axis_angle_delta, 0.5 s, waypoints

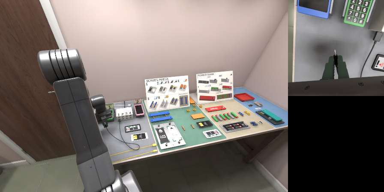R 514 -93 874, 0 0 -100, -4 -100 0, 7. Base. Camera -93 -46 1516, 70 -43 -58, -52 -85 0

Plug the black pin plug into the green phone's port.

position: 3.1 -2.9 -2.3; rotation: 0.00 -0.01 -1.00 17.1; gripper: 0.0
base: 0.0 0.0 0.0
